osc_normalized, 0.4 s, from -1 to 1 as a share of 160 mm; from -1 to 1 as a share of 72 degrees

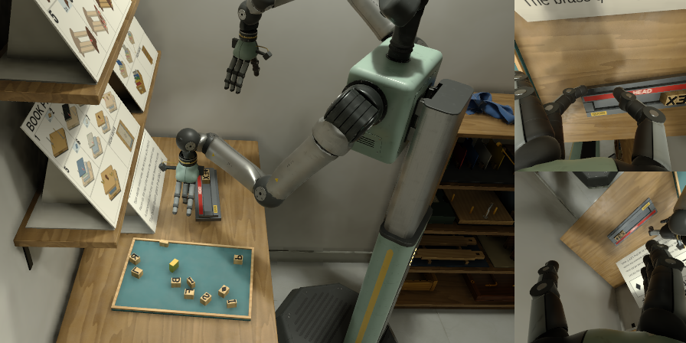R 545 1 425, 0 0 -100, 0 100 0, 126, tips 0 -75 145, 23 74 147, 0 74 147, -23 74 147. L 565 283 81, 1 -1 -100, 45 -89 1, 38, tips 0 29 145, 23 -101 130, 0 -27 146, -23 -99 132. Base. Camera -262 1307 1205, 38 -70 -61, -84 -54 9

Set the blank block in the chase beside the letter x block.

[-0.001, 0.002, 0.000, 0.000, 0.000, 0.000, -1.00, 0.000, 0.000, 0.000, 0.000, 0.000, 0.000, 0.000, 0.000, 0.000, 0.000, 0.000, 0.000, -0.119, 0.443, -0.008, -0.003, 0.004, 0.476, 0.37, 0.000, 0.006, 0.000, 0.000, -0.003, -0.006, 0.000, 0.000, 0.000, 0.000, 0.004, 0.006, 0.000, 0.000, 0.000]
